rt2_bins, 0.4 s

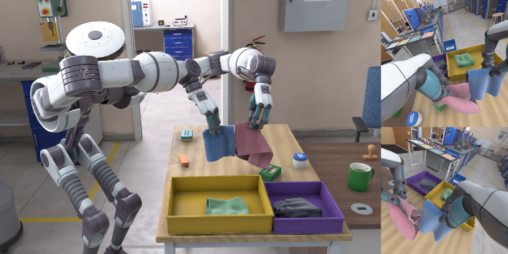R 714 122 215, 16 21 -96, 80 -59 1, 2, tips 21 39 154, 29 62 154, 5 60 154. L 806 249 215, -15 -21 -97, -81 59 -1, 0, tips 24 -38 153, 31 -58 154, 6 -55 152. Base. Camera 1523 -931 757, -62 69 -37, 75 66 -3

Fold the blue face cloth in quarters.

0 109 143 129 128 128 141 255 128 128 128 128 128 128 128 128 128 102 148 129 129 128 143 255 128 128 128 128 128 128 128 128 128 128 128 128
